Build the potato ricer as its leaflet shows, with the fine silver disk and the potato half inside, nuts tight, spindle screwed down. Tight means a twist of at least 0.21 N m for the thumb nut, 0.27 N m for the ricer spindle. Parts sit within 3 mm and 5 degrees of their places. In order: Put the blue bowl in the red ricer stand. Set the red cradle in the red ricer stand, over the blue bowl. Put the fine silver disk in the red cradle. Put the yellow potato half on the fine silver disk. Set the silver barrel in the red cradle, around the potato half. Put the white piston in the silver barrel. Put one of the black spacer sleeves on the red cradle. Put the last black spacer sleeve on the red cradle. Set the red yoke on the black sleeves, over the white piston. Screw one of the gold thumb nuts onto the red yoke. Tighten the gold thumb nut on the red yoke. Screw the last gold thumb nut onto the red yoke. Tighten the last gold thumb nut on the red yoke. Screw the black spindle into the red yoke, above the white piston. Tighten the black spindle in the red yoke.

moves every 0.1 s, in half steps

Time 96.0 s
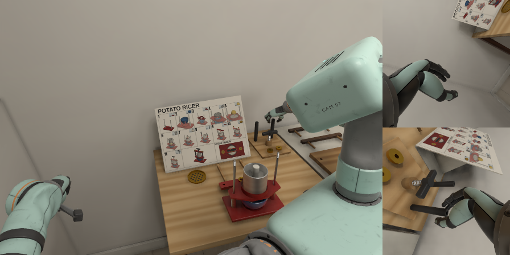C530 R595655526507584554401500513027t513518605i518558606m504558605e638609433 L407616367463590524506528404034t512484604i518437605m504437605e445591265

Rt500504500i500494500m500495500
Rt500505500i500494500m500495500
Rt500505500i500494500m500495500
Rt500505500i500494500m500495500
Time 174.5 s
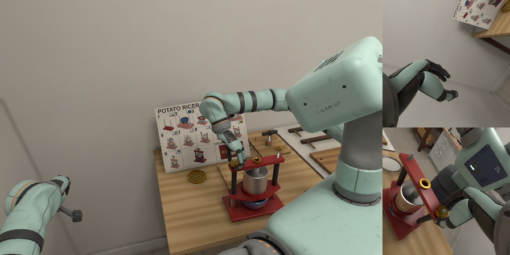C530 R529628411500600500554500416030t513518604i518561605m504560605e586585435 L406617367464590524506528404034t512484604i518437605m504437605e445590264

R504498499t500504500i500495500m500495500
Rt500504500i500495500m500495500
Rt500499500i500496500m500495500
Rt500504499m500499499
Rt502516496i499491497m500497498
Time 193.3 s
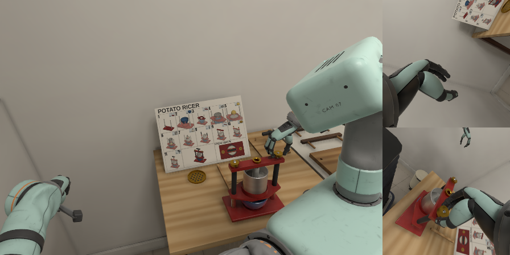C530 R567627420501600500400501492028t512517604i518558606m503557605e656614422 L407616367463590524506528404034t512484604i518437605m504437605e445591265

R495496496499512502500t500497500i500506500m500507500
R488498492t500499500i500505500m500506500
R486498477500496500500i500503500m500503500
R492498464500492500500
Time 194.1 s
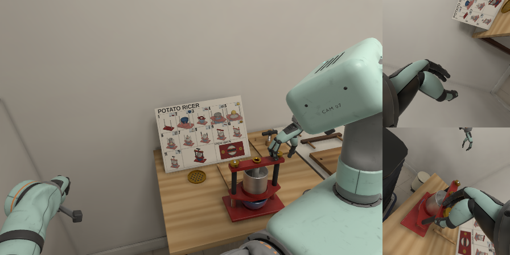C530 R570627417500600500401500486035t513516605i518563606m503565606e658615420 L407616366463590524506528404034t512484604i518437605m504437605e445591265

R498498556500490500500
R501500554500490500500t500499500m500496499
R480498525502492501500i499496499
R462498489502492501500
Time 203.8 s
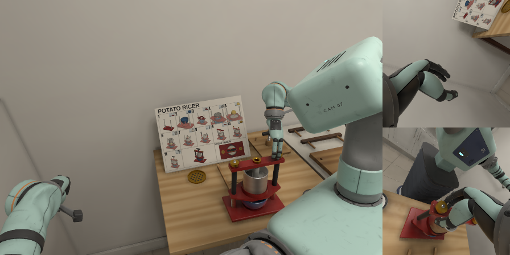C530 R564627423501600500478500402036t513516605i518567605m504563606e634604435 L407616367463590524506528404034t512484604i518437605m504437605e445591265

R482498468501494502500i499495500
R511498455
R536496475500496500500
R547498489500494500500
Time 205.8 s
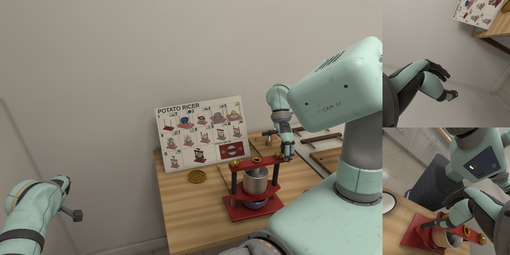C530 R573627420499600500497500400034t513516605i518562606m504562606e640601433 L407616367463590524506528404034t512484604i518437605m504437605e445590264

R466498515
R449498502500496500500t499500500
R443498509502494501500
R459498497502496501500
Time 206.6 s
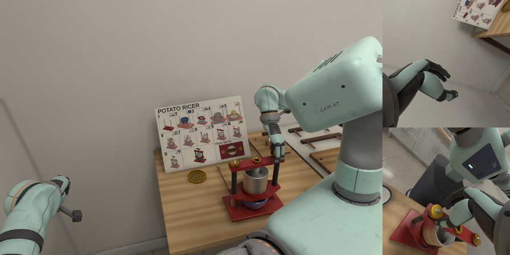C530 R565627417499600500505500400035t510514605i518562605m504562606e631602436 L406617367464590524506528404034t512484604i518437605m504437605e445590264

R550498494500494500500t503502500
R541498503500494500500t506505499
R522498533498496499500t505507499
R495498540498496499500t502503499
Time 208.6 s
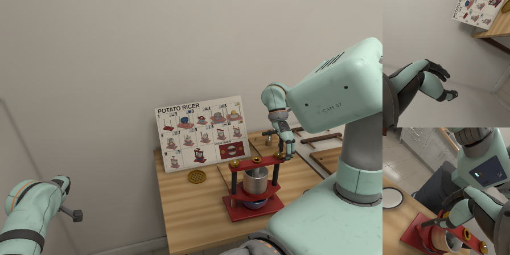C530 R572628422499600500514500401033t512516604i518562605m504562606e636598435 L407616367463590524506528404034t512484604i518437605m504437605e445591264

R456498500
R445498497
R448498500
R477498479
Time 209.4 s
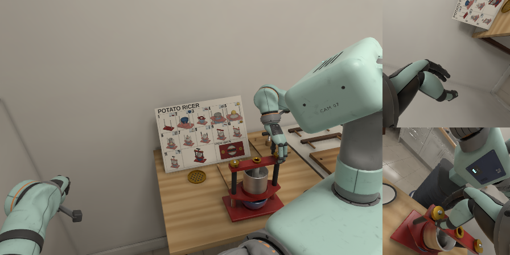C530 R567628418499600501514501401036t509513604i518562605m504562606e631600436 L407616367463590524506528404034t512484604i518437605m504437605e445590264

R545498496
R530498519t504506500
R509496542t502506500
R480496525t500502500
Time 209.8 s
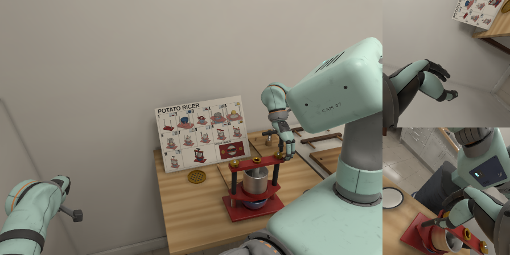C530 R572628422499600500514500401033t513516605i518562605m504562606e636597435 L407616367463590524506528404034t512484604i518437605m504437605e445591264

R454498499
R445498497t499499500
R448498502
R475498478e474520503
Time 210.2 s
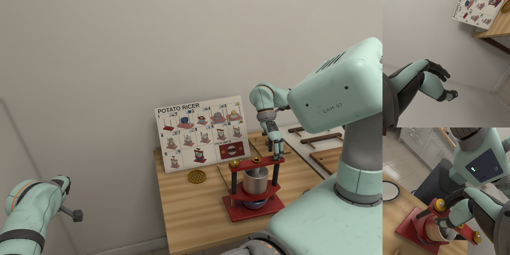C530 R562628422500600500514500401035t513516605i518565606m504563606e626599438 L407616367463590524506528404034t512484604i518437605m504437605e445591265

R511498455i499496500e506528495
R536498471i500499500
R546498499
R548498501t501500500
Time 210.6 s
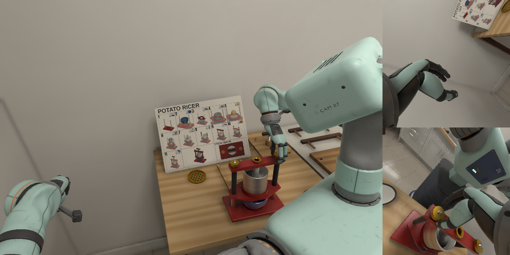C530 R566628417499600501514501401035t506514604i518562605m504562606e630602436 L407616367463590524506528404034t512484604i518437605m504437605e445590264

R547498497
R532498520t508507500
R511498543t505507500
R480498527t501502500
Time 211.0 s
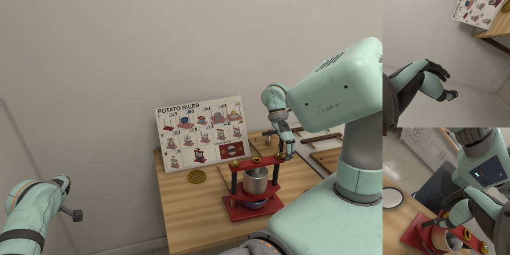C530 R573628422499600500514500401033t514516605i518562605m504562606e636598435 L407616367463590524506528404034t512484604i518437605m504437605e445590264

R459498497t499500500
R467498484m499498499
R490498485t499499500
R503496488
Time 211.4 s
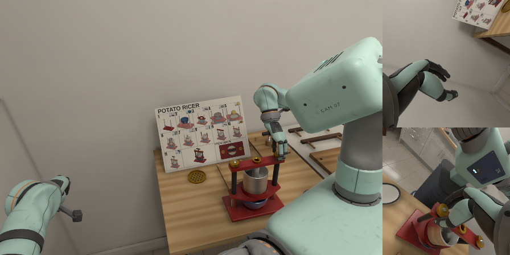C530 R566628420500600500514500401033t513516605i518563605m503563605e631600436 L406617367464590524506528404034t512484604i518437605m504437605e445591265

hold
hold
hold
R500498500500480500500
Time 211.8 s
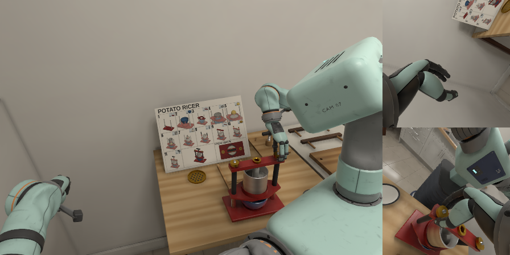C530 R567628420500600500514500401034t513516605i518562605m503563605e631600436 L407616367463590524506528404034t512484604i518437605m504437605e445591264

R500498500500464500500
R501498498500476500500
R503498497500492500500
hold
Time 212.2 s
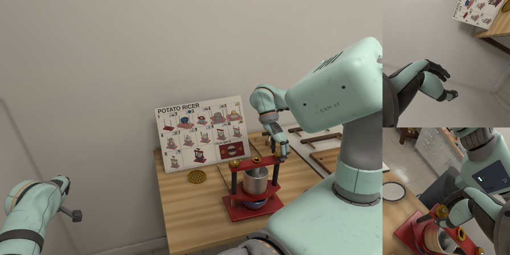C530 R567628420500600500531500405034t513516605i518562605m503563605e628597437 L406617367464590524506528404034t512484604i518437605m504437605e445591265

R504496499
Rt500503500i500497500m500498500
R502498501t500505500i500495500m500496500
R504498501i500495500m500496500
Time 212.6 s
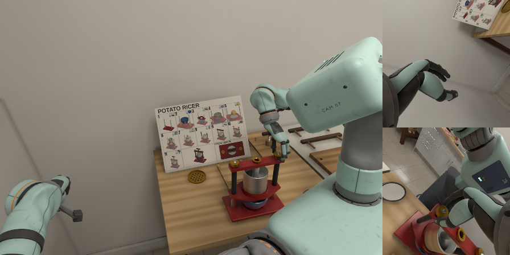C530 R567628420500600500531500405029t513518605i518560605m503561605e628596437 L407616367463590524506528404034t512484604i518437605m504437605e445591265

R504498499t499505500i500495500m500496500
Rt499505500i500499500m500496500
Rt499500500m500496501
Rt500506499i499495499m500499500
Rt501516495i499487496m500496498
Rt502523492i499484495m500494497
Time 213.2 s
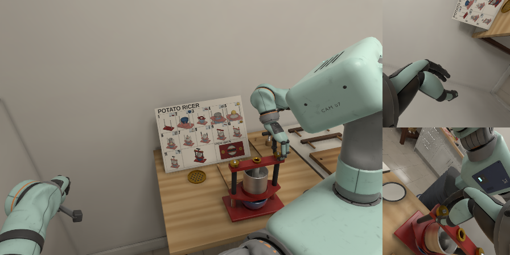C530 R567628420500600500531500405022t513522605i518557605m503556605e628596437 L407616367463590524506528404034t512484604i518437605m504437605e445591264

Rt502521493
Rt502521493
Ri500484495
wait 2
Rt502523492i499483495m501494498
Rt502525491i498482494m501493498
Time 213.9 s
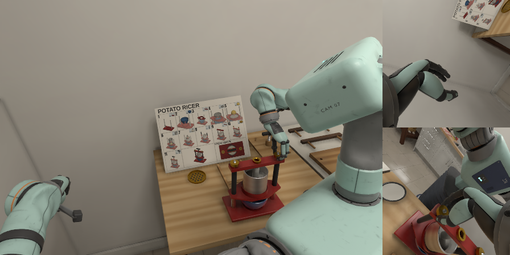C530 R567628420500600500530500405021t513522604i518557605m503555605e628596437 L407616367463590524506528404034t512484604i518437605m504437605e445591264

R505496497t503527489i498480493m501493497
Rt503527490i498481493
Rt502526490
Rt502525491i499483494m500494498
Rt502524491
R504498499500522500500t502523492i499484495m500495498
R504498499500560500500t502522492i499485495
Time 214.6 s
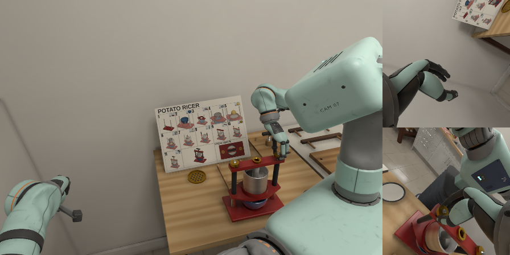C530 R567628420500600500524500403021t512522604i518556605m503555605e629598437 L406617367464590524506528404034t512484604i518437605m504437605e445590264

R505498497500588500500t503521493e550564477
R505498497500596500500
R503498497500596500500t507519494i499488496m501496498
R501498498500596500500t509520494i499486496m501494498e552548465
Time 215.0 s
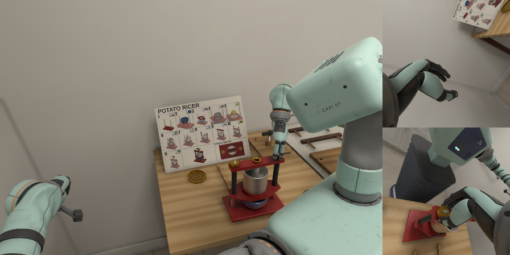C530 R568628420500600501455501410020t506523604i518555605m503556605e642610431 L407616367463590524506528404034t512484604i518437605m504437605e445591264

R502496499499576502500t512521494
R502496499499536502500t513521493m500493498
Rt514521493
Rt516520494
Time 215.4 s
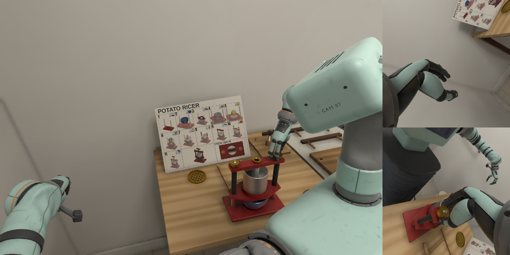C530 R567628420500600500428500430020t505523604i519555605m504557605e647615427 L407616367463590524506528404034t512484604i518437605m504437605e445591265

Rt516519494i498488496
R502498499501524498500t517518494m500494498
R502498499501566498500t516518495e523526478
R504496499502570501500
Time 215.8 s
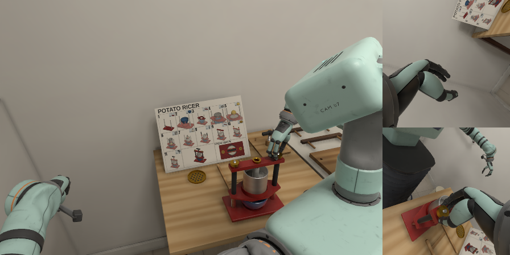C530 R567628420501600500415501448021t506523604i518556605m503556605e649618425 L406617367464590524506528404034t512484604i518437605m504437605e445591265

R504496499501538502500t516520494
Ri498486496
Rt509520493i499486495m500492497
R501498502t505521493i499485495m500491497
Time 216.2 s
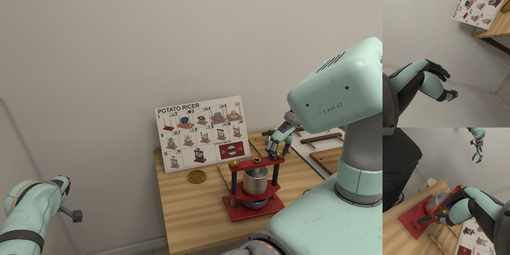C530 R567628419500600501407500462021t517523604i518556605m503558605e651619423 L407616367463590524506528404034t512484604i518437605m504437605e445591265

Rt502511497i499492498m500496499
Rt499500500i499500500m501500500
Rt500499500i499501500m500501500
Rt500499500i499502500m500502500
Rt501498500i500502500m500502500
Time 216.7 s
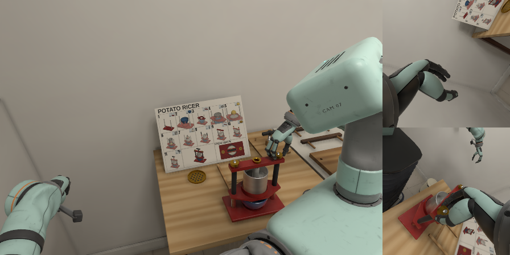C530 R567628420500600501407500463025t516521605i518559606m503560606e651619423 L407616367463590524506528404034t512484604i518437605m504437605e445591265

Rt501497500i500502500m500503500
Rt499493500i500506500m500506500
Rt498494500i499506499m500503500
Rt497496500i500504500
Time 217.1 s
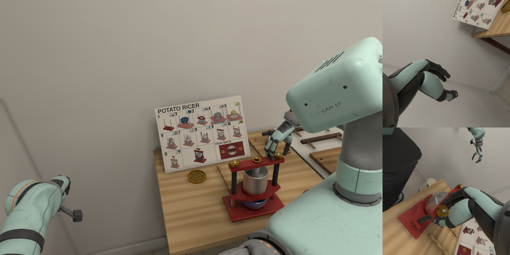C530 R567628420500600501407500463036t515515605i518565605m503564606e651619423 L407616367463590524506528404034t512484604i518437605m504437605e445591265

Ri500501500
Ri500499500
hold
Rt499500500
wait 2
R501498498500462500500
R501498498500428500500
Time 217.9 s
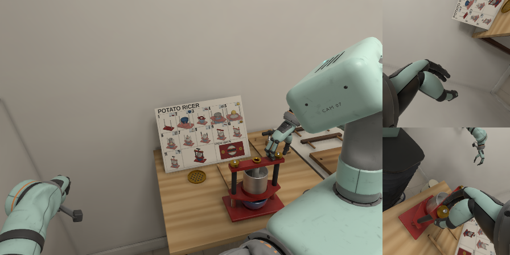C530 R567628420500600501412500452037t513515605i518564605m503564606e650618424 L407616367463590524506528404034t512484604i518437605m504437605e445591265

R500496500500450500500
R500496500500484500500
R503498497
R503498497500500500500
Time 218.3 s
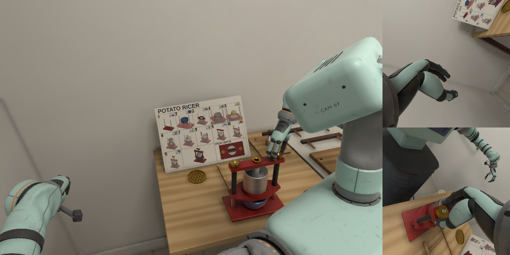C530 R567628420500600500426500433037t513515605i518564605m503564606e647615427 L407617367463590524506528404034t512484604i518437605m504437605e445591265

hold
Rt500503500i500497500m500496500
Rt500509500i500491500m500494500
Rt500506500i500490500m500494500
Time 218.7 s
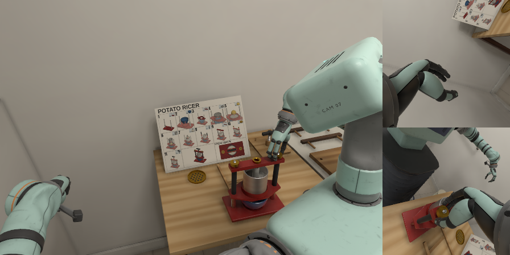C530 R567628420500600500426500433031t513518605i518561605m503561606e647615427 L407616367463590524506528404034t512484604i518437605m504437605e445591265

Rt500505500i500494500m500494500
Rt500502500i500499500m500499500
Rt501513497i500493498m500497499
Rt502524492i499485495m501494497
Rt503530488i499481493m501491496
hold
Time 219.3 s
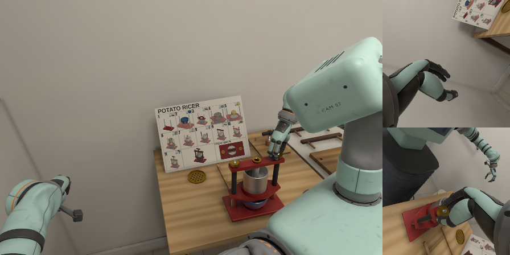C530 R567628420500600500426500433021t511522604i518556605m504556605e647615427 L407616367463590524506528404034t512484604i518437605m504437605e445591265

Rt505529489i499479493m500491497
Rt504522493i499484495m500493498
hold
Rt504518494i499488496m500496498
Rt504517495
hold
Rt504520494i500486496m500495499
Rt504523492i500484495m501494498
Rt505524492
Rt504521493i499486495m500495498
R503496497500506500500t504517496i498489497m500497499
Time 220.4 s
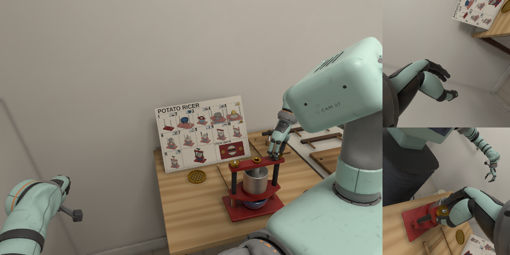C530 R567628420500600500425500434021t512521604i519556605m503555605e647615427 L407616367463590524506528404034t512484604i518437605m504437605e445591265

R503496497500532500500
R502498499500558500500e518524480
R502498499500570500500t504517496
R500498500500568500500t504517495i499489496m500494498
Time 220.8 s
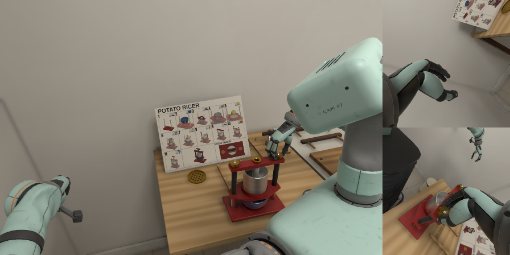C530 R567628419500600500404500471021t511522605i518555605m504558606e651619423 L407616366463590524506528404034t512484604i518437605m504437605e445591265

R499498504500542500500
Rt507518494i499489496m500491497
R500496506502504501500t509519494i499490497
Rt509520494
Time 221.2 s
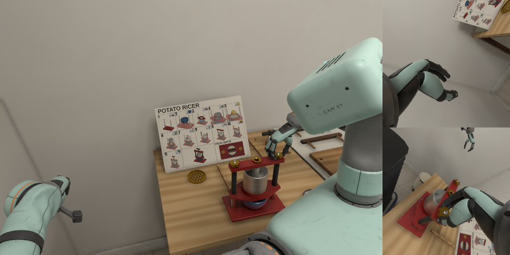C530 R567628419500600500402500482021t510522604i519553605m504558605e652620422 L407616367463590524506528404034t512484604i518437605m504437605e445591265

Rt509522493i498489497m500490497
Rt507517495i498491497m500493498
Rt502506499i499497499m500497499
Rt500499500i500501500m500501500
Rt500499500i500501500m500501500
Rt501498500i500502500m500502500
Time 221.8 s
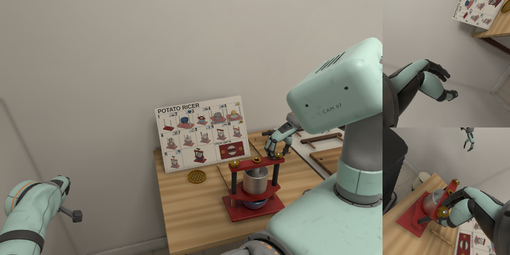C530 R567628419500600500402500483025t509520605i519557606m504559606e652620422 L407617367463590524506528404034t512484604i518437605m504437605e445591265

Rt500498500i500501500m500503500
Rt500495500i500505500m500506500
Rt502494500i499508500
Rt502496500m500502500
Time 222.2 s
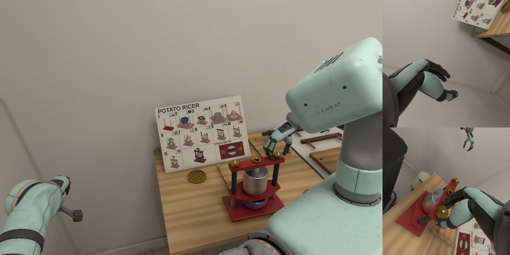C530 R567628420500600501401500483036t511515605i519563606m504565606e653620422 L407616367463590524506528404034t512484604i518437605m504437605e445591265

R502498499t502499500i499503500
hold
Rt501500500
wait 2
R502482499t501495500i500504500m500505500
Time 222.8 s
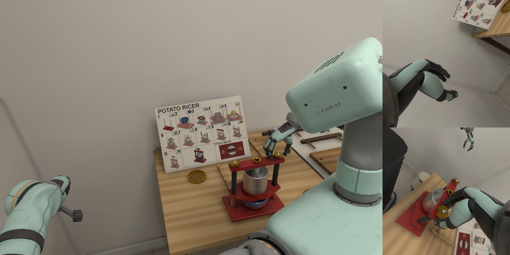C530 R567627420500600501401500483037t512514605i518564606m504564606e653620422 L407616367463590524506528404034t512484604i518437605m504437605e445591265

R502462499t500490500i500510500m500510500
R501444498t500490500i500510500m500510500
R501432498
R502428499
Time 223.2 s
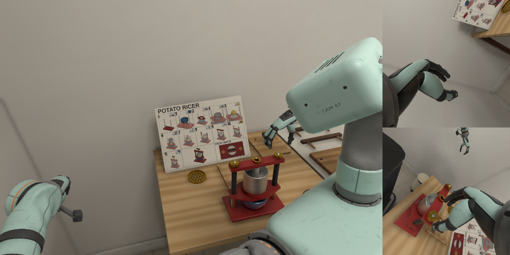C530 R567615420500600501401501483057t512504605i518575606m504575606e650613426 L407616367463590524506528404034t512484604i518437605m504437605e445591265

R502430499
R502444499
R502460499
R502478499
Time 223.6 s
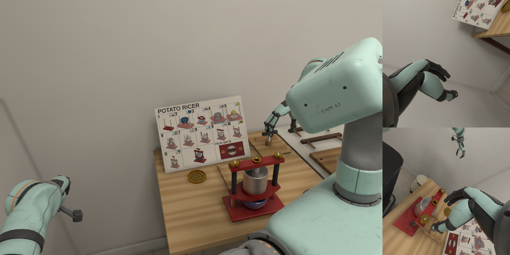C530 R567604420500600501401501483058t512504605i518575606m504575606e647605429 L407616367463590524506528404034t512484604i518437605m504437605e445591265

hold
hold
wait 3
R499498498497496503500
R493496494494492507500
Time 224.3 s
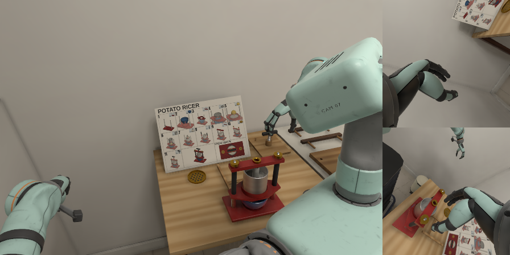C530 R567604420499600500402499482058t512504605i518575606m504575606e646605430 L407616367463590524506528404034t512484604i518437605m504437605e445591265

R489496488491486508500e500502500
R484496485488480513500e505498497
R478492481484478520500e501504498
R472486482478478525500e502506499
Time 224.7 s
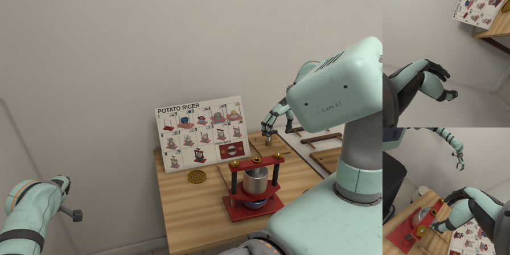C530 R562603416490599490406487469058t512504605i518575606m504575606e646606430 L407616367463590524506528404034t512484604i518437605m504437605e445591265

R468478482472478532500e502506499
R462470487466482540500e503508497
R457462496462488545500e503510497
R455452510456500550500e501508496
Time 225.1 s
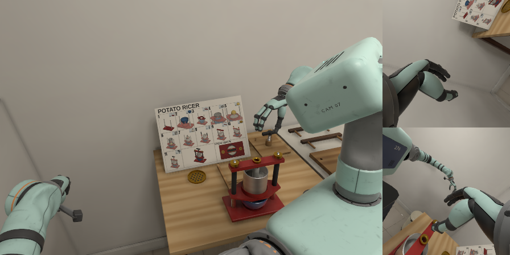C530 R553596413467587464419454464059t512504605i518575606m504575606e646607429 L407616367463590524506528404034t512484604i518437605m504437605e445591265

R453446532452512553500e506510495
R453446563448528552500e506512495
R455456597443542546500e506512495
R462476631441556537500e506512493
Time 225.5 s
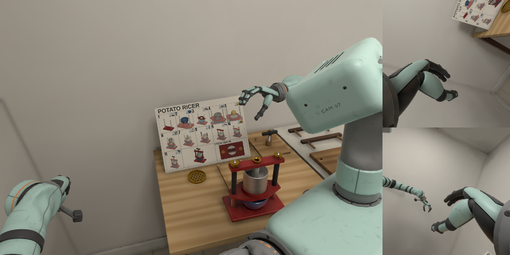C530 R541584426432549446440420503059t512504605i518575606m504575606e648608429 L407616367463590524506528404034t512484604i518437605m504437605e445591265

R472508661441572525500e506514493
R489548684445584509500e504516493
R502588694459592492500e497520497
R514614681482594474500e487526501
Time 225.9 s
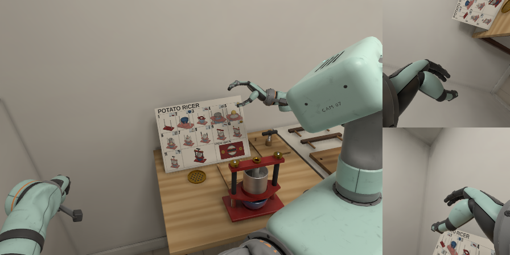C530 R536593467406528482467429562059t512504605i518575606m504575606e648611428 L407616367463590524506528404034t512484604i518437605m504437605e445590264

R526624655507588454500e476534504
R539618632516580438500e470538504
R558602617513572433500e465536505
R584584607500566434500e466532503
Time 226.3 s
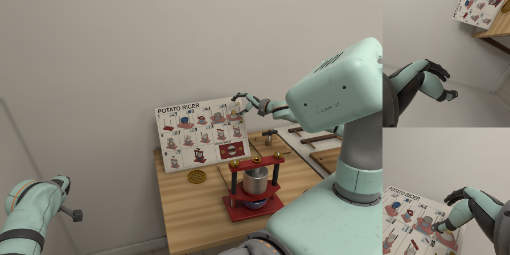C530 R543618497425557532480433572059t512504605i518575606m504575606e642618428 L407616367463590524506528404034t512484604i518437605m504437605e445591265

R606568593484558439500e468528503
R614564568471546448500e470528502
R609564542461534453500e471526500
R595564517457520461500e473520500
